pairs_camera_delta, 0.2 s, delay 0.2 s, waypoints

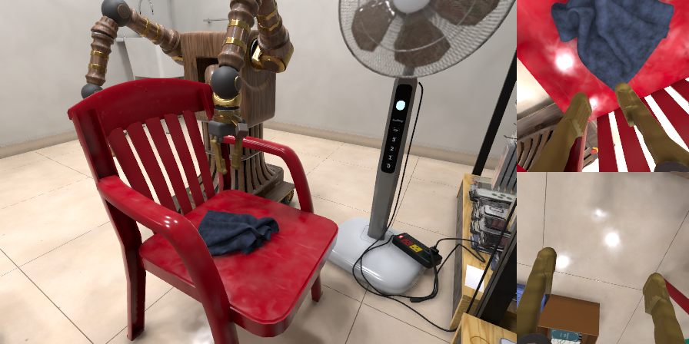R -577 -83 1066, 0 91 42, 83 23 -50, 100. L -78 -17 737, -1 92 39, -71 27 -65, 30. Camera 826, 0 -91 -42

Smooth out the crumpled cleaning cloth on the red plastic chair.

R: position x=+0 y=-1 z=-1 | L: position x=-48 y=+44 z=+29 rotation rx=+2.0 ry=+9.0 rz=+3.2
